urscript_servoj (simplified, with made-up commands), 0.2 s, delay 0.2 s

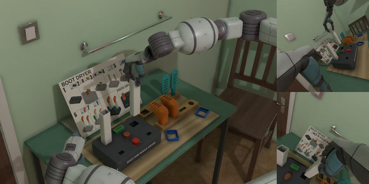R joints 92 38 -85 91 45 -79 76, 836 -171 326, 4 -2 -100, 94 -34 5, 26, tips 22 34 153, 30 81 154, 6 80 155. L joints 60 29 -27 55 96 -69 -71, 867 247 212, 18 -38 -91, -38 82 -42, 119, tips 22 14 152, 30 -130 154, 6 -130 154. Torso joints 553. Base. Camera 271 1013 1183, 34 -74 -58, -91 -42 0
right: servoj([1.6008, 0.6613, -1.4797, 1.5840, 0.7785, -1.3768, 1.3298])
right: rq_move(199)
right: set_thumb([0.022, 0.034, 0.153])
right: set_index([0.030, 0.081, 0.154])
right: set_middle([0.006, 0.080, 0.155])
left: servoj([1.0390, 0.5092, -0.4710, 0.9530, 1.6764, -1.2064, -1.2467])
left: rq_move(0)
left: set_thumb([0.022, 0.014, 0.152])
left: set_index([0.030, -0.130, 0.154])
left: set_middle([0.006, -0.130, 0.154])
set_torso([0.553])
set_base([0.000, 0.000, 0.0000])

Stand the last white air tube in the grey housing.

right: servoj([1.5543, 0.6362, -1.5041, 1.5596, 0.7299, -1.3390, 1.3677])
right: rq_move(232)
right: set_thumb([0.024, 0.059, 0.145])
right: set_index([0.029, 0.066, 0.149])
right: set_middle([0.006, 0.071, 0.151])
left: servoj([1.0392, 0.5096, -0.4699, 0.9527, 1.6778, -1.2072, -1.2478])
set_base([0.000, 0.000, -0.0001])
